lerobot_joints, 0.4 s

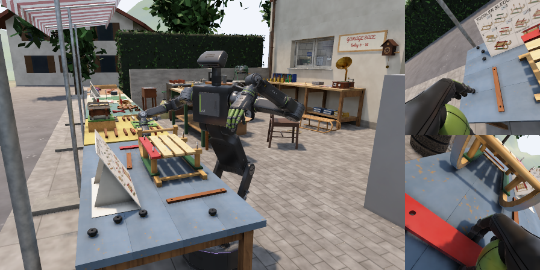R joints 121 126 -132 103 107 -72 -84, 213 -469 15, 1 1 -100, 49 87 1, 46, tips 15 12 124, 23 75 126, 6 72 126, -10 40 66, -21 39 59. L joints 18 83 16 121 86 -89 26, 381 384 311, 0 0 -100, -100 9 0, 96, tips 15 12 123, 21 -106 124, 4 -106 125, -13 -107 122, -28 -104 102. Torso joints 453. Base. Camera 1470 1064 592, -75 -61 -25, -63 78 0
{"right_j1.pos": 121.4, "right_j2.pos": 125.7, "right_j3.pos": -132.5, "right_j4.pos": 103.5, "right_j5.pos": 107.0, "right_j6.pos": -71.8, "right_j7.pos": -84.3, "right_grip.pos": 48, "right_thumb_x.pos": 15.1, "right_thumb_y.pos": 11.8, "right_thumb_z.pos": 124.3, "right_index_x.pos": 23.5, "right_index_y.pos": 74.7, "right_index_z.pos": 125.6, "right_middle_x.pos": 6.2, "right_middle_y.pos": 71.7, "right_middle_z.pos": 125.7, "right_ring_x.pos": -9.8, "right_ring_y.pos": 40.4, "right_ring_z.pos": 65.8, "right_little_x.pos": -21.0, "right_little_y.pos": 38.6, "right_little_z.pos": 59.4, "left_j1.pos": 18.1, "left_j2.pos": 83.0, "left_j3.pos": 15.9, "left_j4.pos": 121.5, "left_j5.pos": 85.6, "left_j6.pos": -89.4, "left_j7.pos": 25.6, "left_grip.pos": 100, "left_thumb_x.pos": 15.1, "left_thumb_y.pos": 12.0, "left_thumb_z.pos": 123.1, "left_index_x.pos": 21.1, "left_index_y.pos": -105.7, "left_index_z.pos": 124.2, "left_middle_x.pos": 4.0, "left_middle_y.pos": -106.2, "left_middle_z.pos": 125.3, "left_ring_x.pos": -12.5, "left_ring_y.pos": -106.9, "left_ring_z.pos": 121.5, "left_little_x.pos": -28.1, "left_little_y.pos": -104.4, "left_little_z.pos": 102.2, "t1.pos": 453.1, "forward.pos": 0.0, "left.pos": 0.0, "turn_left.pos": 0.0}

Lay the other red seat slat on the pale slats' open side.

{"right_j1.pos": 121.4, "right_j2.pos": 125.8, "right_j3.pos": -132.2, "right_j4.pos": 103.5, "right_j5.pos": 107.3, "right_j6.pos": -72.1, "right_j7.pos": -84.4, "right_grip.pos": 26, "right_thumb_x.pos": 19.1, "right_thumb_y.pos": 58.2, "right_thumb_z.pos": 110.2, "right_index_x.pos": 21.2, "right_index_y.pos": 51.4, "right_index_z.pos": 119.4, "right_middle_x.pos": 5.2, "right_middle_y.pos": 52.2, "right_middle_z.pos": 117.3, "right_ring_x.pos": -9.8, "right_ring_y.pos": 40.4, "right_ring_z.pos": 62.8, "right_little_x.pos": -20.1, "right_little_y.pos": 39.0, "right_little_z.pos": 55.8, "left_j1.pos": 18.2, "left_j2.pos": 83.2, "left_j3.pos": 15.8, "left_j4.pos": 121.4, "left_j5.pos": 85.6, "left_j6.pos": -89.3, "left_j7.pos": 25.6, "left_grip.pos": 100, "left_thumb_x.pos": 15.0, "left_thumb_y.pos": 12.0, "left_thumb_z.pos": 123.1, "left_index_x.pos": 21.1, "left_index_y.pos": -105.6, "left_index_z.pos": 124.2, "left_middle_x.pos": 4.0, "left_middle_y.pos": -106.2, "left_middle_z.pos": 125.3, "left_ring_x.pos": -12.6, "left_ring_y.pos": -106.9, "left_ring_z.pos": 121.5, "left_little_x.pos": -28.2, "left_little_y.pos": -104.4, "left_little_z.pos": 102.2, "t1.pos": 453.0, "forward.pos": 0.0, "left.pos": -0.1, "turn_left.pos": 0.0}
